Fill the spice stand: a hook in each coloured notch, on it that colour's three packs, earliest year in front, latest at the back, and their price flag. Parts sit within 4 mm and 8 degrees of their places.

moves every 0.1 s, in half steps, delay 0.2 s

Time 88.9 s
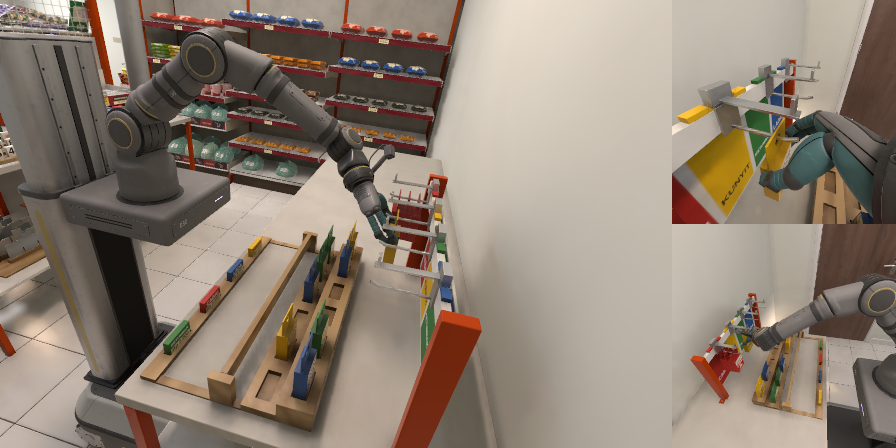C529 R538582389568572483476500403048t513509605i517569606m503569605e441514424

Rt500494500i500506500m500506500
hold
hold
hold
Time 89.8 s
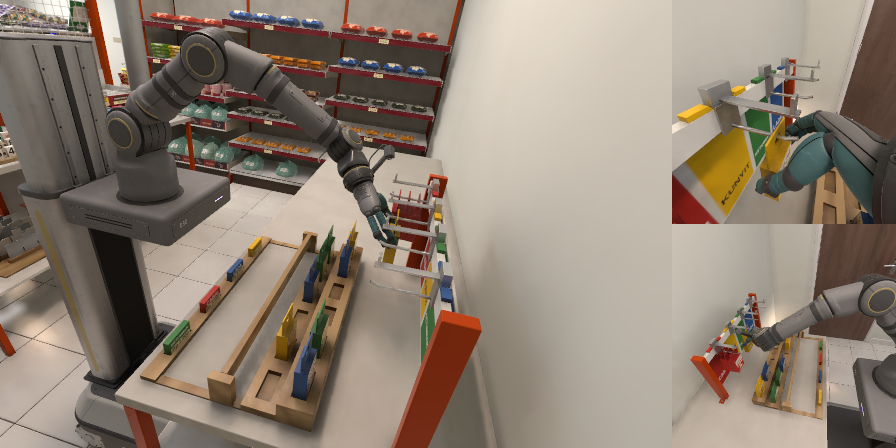C529 R537582389568572484476500403061t513502605i517576606m503576605e439512425

R436516582
R456538605
R471556622
R481564629500498500500
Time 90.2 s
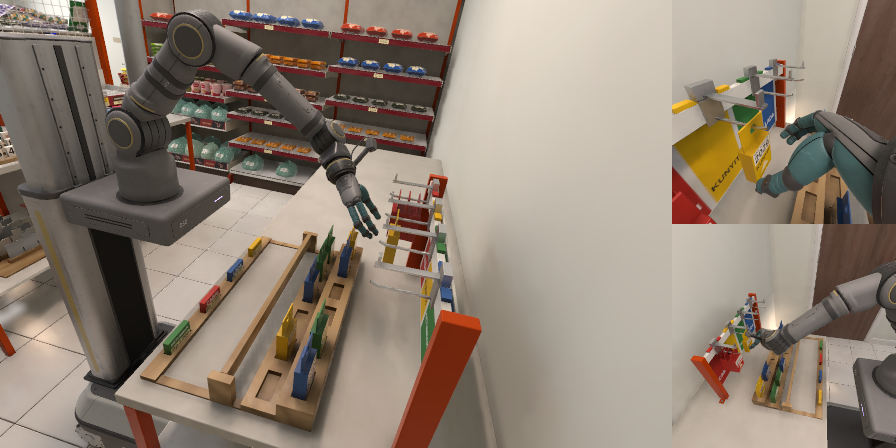C529 R526582398568571484476500403061t513502605i517576606m503576605e434507429

R482564627
R485558619
R487548599
R491536574
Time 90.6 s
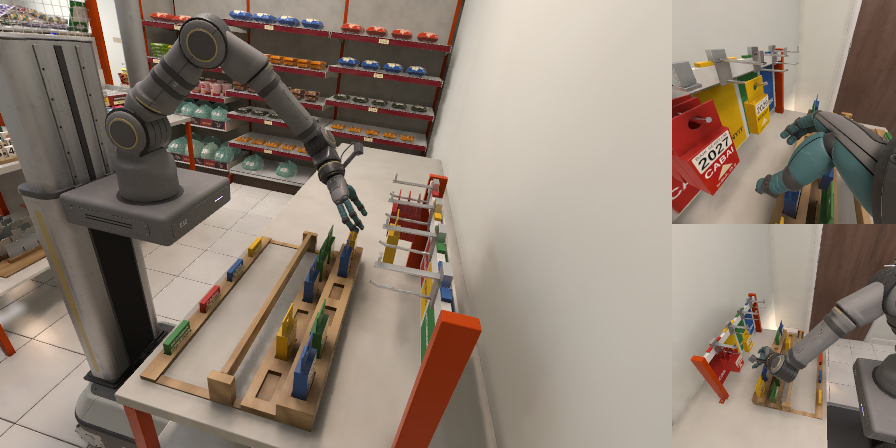C529 R524591418568571484477500403061t513502605i517576606m503576605e438510435

R494522545
R497512523500500500500
hold
R499502502
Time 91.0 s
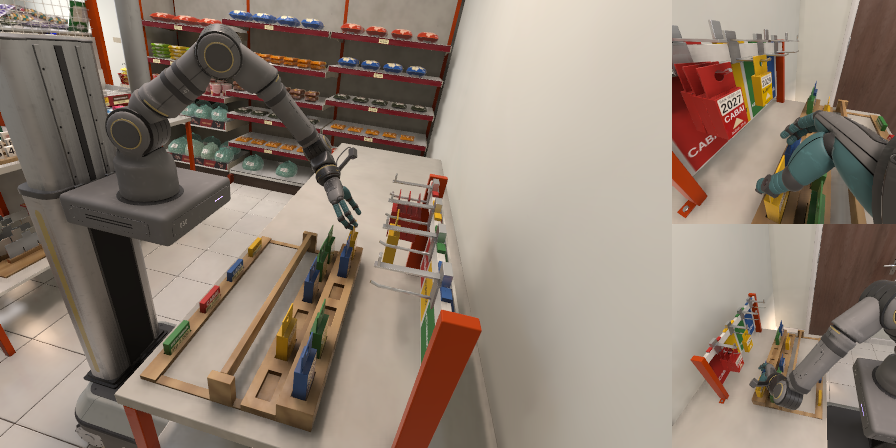C529 R522597429568571484477500403061t513502605i517576606m503576605e441513439

hold
hold
R499516497
R501536498
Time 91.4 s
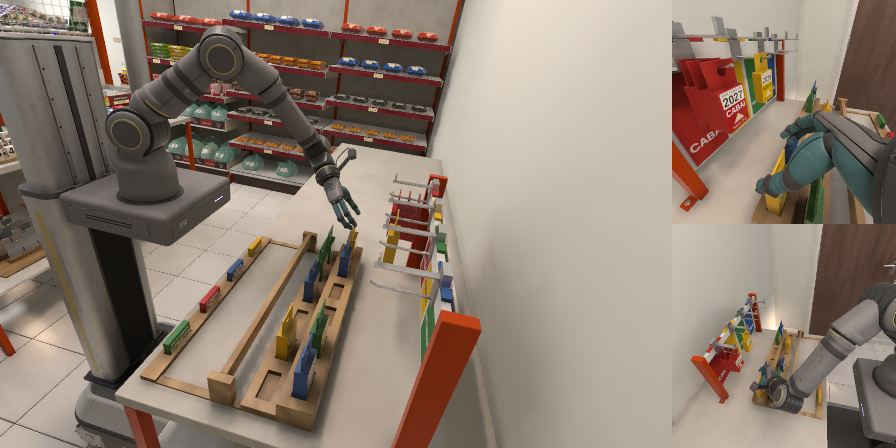C529 R522597430568571484477500403061t513502605i517576606m503576605e442513439

R500560500
R500574500
R500570500
R500558500t500502500i500498500m500497500
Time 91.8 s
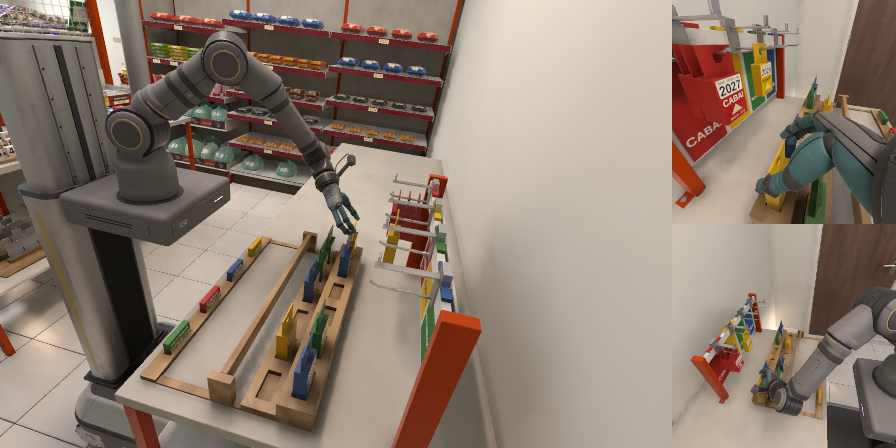C529 R522604430568571484477500403061t513502605i517576606m503576605e445517440

R500538500t500507500i500493500m500492500
R500522500t500501500i500501500m500499500
Rt500505500i500498500m500499500
Rt500501500i500499500m500498500
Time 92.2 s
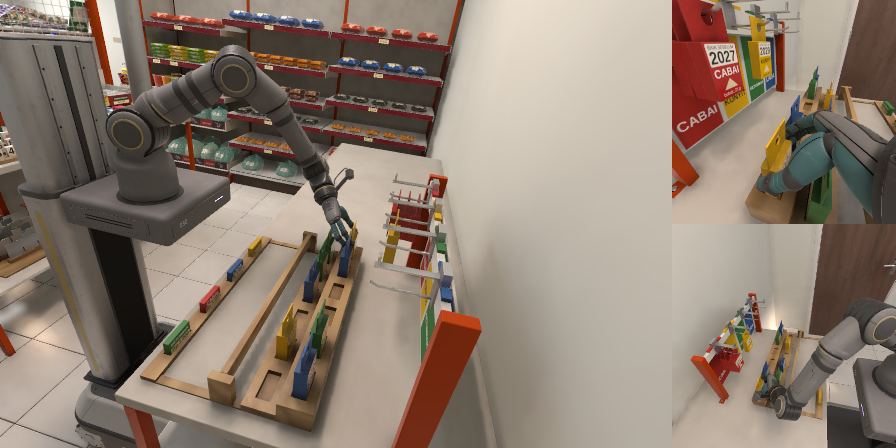C529 R522612430568571484477500403053t513506605i517572606m503572606e448522441

Rt500503500m500495500
Rt500504500i500497500m500495500
Ri500496500m500496500
Rt500499500m500499500
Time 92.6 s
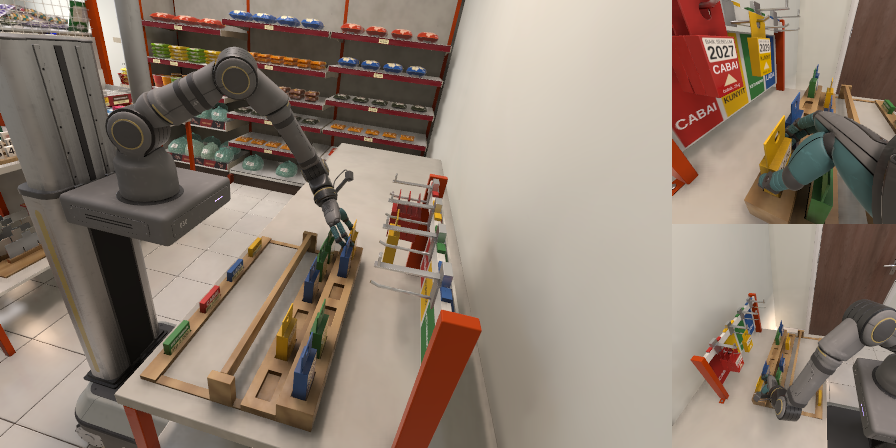C529 R522612430568571484477500403049t513508605i517571606m503569606e448522441

Rt500499500i500501500
Rt500505499i500499499m500498499
Rt500510499i500496499m500496499
Rt500511499i500494499
Ri500494500m500495499
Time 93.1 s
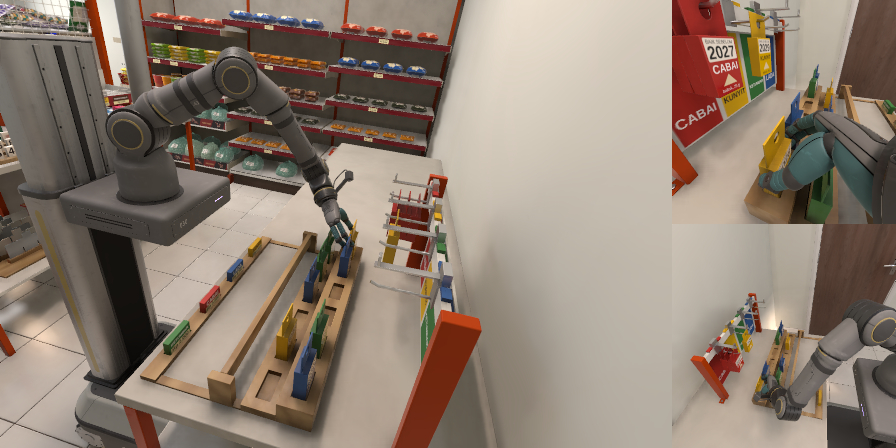C529 R522612430568571484477500403047t513509604i517569605m503569605e448522441

Rt501511499i500493500m500493499
hold
hold
R499476497
